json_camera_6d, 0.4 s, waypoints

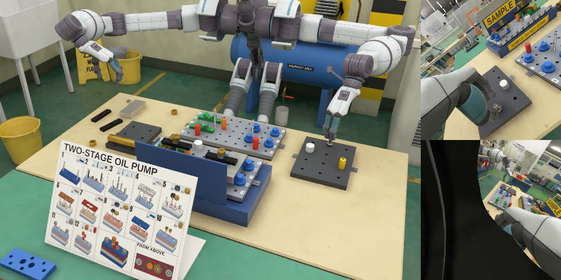R -440 -276 1729, 6 75 66, 92 21 -32, 74, tips 22 11 154, 34 105 155, 9 105 155. L 451 -32 1476, 1 83 56, 51 -48 71, 30, tips 21 -33 153, 33 -83 155, 9 -83 154. Base. Camera 877, -1 -83 -55
{"right": {"position": [-0.440, -0.276, 1.729], "rotation": [0.381, -0.630, 0.676, 0.922, 0.211, -0.323], "gripper": 0.074, "thumb": [0.022, 0.011, 0.154], "index": [0.034, 0.105, 0.155], "middle": [0.009, 0.105, 0.155]}, "left": {"position": [0.451, -0.032, 1.476], "rotation": [-0.860, -0.279, 0.427, 0.510, -0.481, 0.713], "gripper": 0.030, "thumb": [0.021, -0.033, 0.153], "index": [0.033, -0.083, 0.155], "middle": [0.009, -0.083, 0.154]}, "base": [0.000, 0.000, 0.000]}

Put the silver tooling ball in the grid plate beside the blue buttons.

{"right": {"position": [-0.440, -0.276, 1.729], "rotation": [0.381, -0.630, 0.676, 0.922, 0.211, -0.323], "gripper": 0.074, "thumb": [0.022, 0.010, 0.154], "index": [0.034, 0.106, 0.155], "middle": [0.009, 0.105, 0.155]}, "left": {"position": [0.451, -0.013, 1.491], "rotation": [-0.860, -0.278, 0.428, 0.510, -0.474, 0.718], "gripper": 0.030, "thumb": [0.021, -0.034, 0.153], "index": [0.033, -0.083, 0.155], "middle": [0.009, -0.083, 0.154]}, "base": [0.000, 0.000, 0.000]}
